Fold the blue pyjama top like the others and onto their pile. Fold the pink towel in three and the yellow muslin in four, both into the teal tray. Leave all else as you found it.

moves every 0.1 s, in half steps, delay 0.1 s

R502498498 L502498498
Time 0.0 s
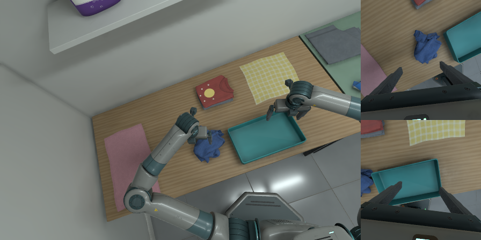C566 R579757346500600500600500496128e653703307 L471746318500600500600500496128e420698253

B500504505
B500514518
B499527534
B498539548
B498547559
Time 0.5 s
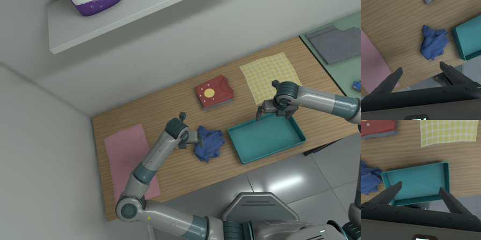C566 R555757347499600500600501505128e631703315 L450746308500600499600500505128e404698239

B498551564
B497551564
B497547560
B498539551
B499529537
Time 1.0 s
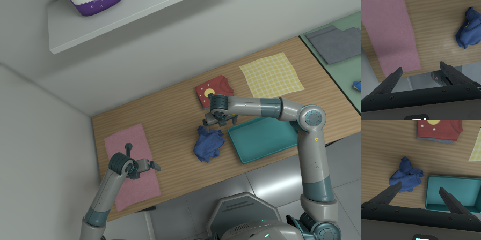C566 R493757337501600500596499528128e577703324 L400747276501600500596499528128e373698198

B499516520
hold
hold
hold
hold
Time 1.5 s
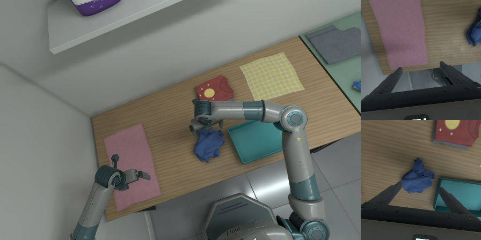C566 R486757335500600500595500531128e569703324 L396746271500600500595500531128e369698192

hold
hold
hold
hold
R514508502498500510489 L518504517500514500493
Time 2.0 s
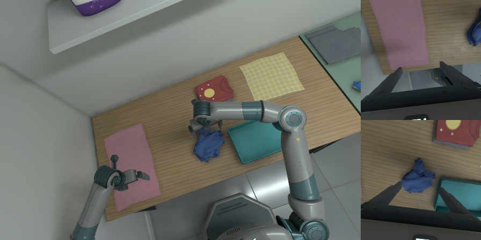C566 R485757335500600500595500531128e569703324 L395747271500600500595500531128e369698192

R524518505493500520478 L531510533500530500485
R536526509491500530500 L545514547500540500500
R542528511489500534488 L553516554500546500493
R542528509489500534500 L555516554500546500500
R540528507489500534489 L553518552502548500492e518484563
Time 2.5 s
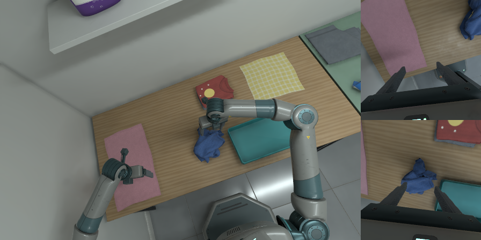C566 R491762337483598495593518531094e585711328 L402749279500600499600500507106e371695201

R538528507489502534500 L551518553502548500500
R540530509487502534489 L551518553502548500493
R542530511487500534500 L552516556500546500500
R542530511487500534489 L552516556500546500492
R542530509489500534500 L552516556500546500500
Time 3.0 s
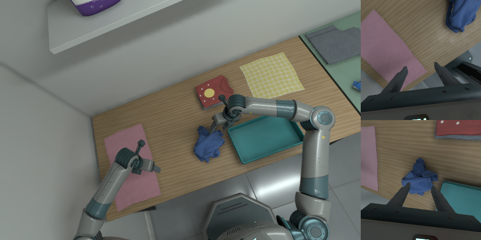C566 R498768339461591487587541528061e606725328 L412753290500600499597500474083e375693214

R540530509489500534489 L553516554502548498493e524496567
R540528509489500534500 L551516553502548498500
R540530509489502534488e583568474 L551518553502548498492
R540528511489502534500 L551518553502548500500
R538528511489502534500 L551518553502546500493
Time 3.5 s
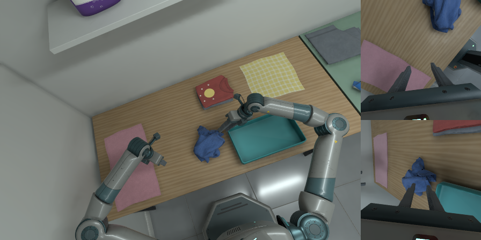C566 R506774341441578481575562524038e624739324 L422757301500600499583499444068e380692227

R528520507 L551518553502546500500
R516510502496500514500 L551516553500548500492
L551518553500548500500e536508569
L551518553502548500493e536508567
R500498498 L551518553502546500500e536510565
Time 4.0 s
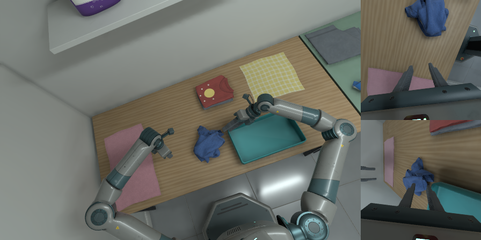C566 R510777342433571479568570521038e630745320 L432761312500600499560499420046e387694240

L551518553502546500492e538514565
L549516553502546500500e538518565
L547516549500546498500e538518561
L535512535500534498500e529514545
Le517510526
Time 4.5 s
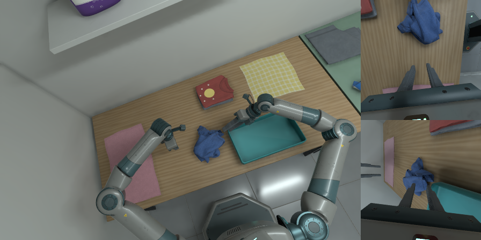C566 R510777342433571479568571521038e630745320 L441764322500600499533499406038e394696252

L508500506
L502498500502502500500
hold
hold
hold
hold
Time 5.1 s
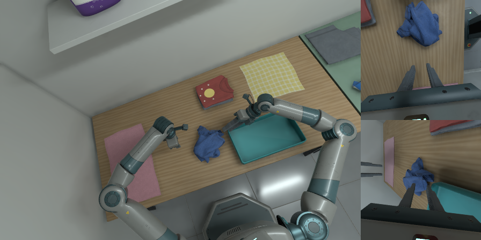C566 R510777342433571479568571521038e630746320 L443765324500600500530499405038e395696253

R498498496 L498498496
R496498494 L498496496
L498496496
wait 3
R494498500496512494500
R490500502490526488500
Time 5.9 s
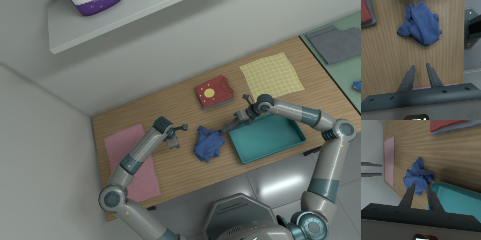C566 R509777342433571479568570521038e630745321 L442764323500600500530499405038e394696253

R484502502486536484500
R482504501485540482497
R482504501485542480500
R482504503485544480500e474462511
R482502503485544480500e466456513
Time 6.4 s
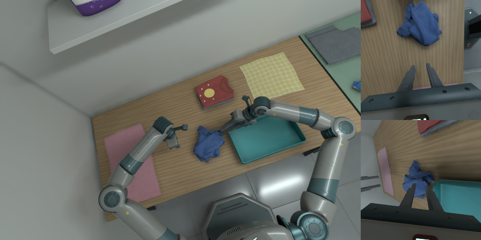C566 R506778342437577487578563496035e627739322 L442764323500600500530499405038e394696253

R482504501485542480500
R482504503485542480500
R482504503485542480497
R484502504485542480500
R484504504485542480500
